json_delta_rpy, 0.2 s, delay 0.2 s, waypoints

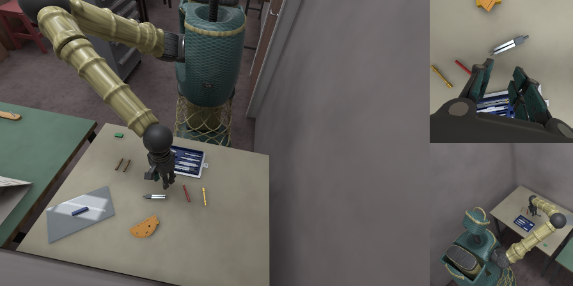R 727 -155 79, 8 -2 -100, -63 -78 -4, 39. Base. Camera 1061 -32 776, -60 8 -80, 0 99 10

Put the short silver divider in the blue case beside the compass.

{"arm": {"position": {"x": 28.4, "y": -18.6, "z": -7.9}, "rotation": {"roll": 1.5, "pitch": 3.4, "yaw": -35.8}}, "base": {"forward": -0.2, "left": 0.0, "turn_left": 0.0}}
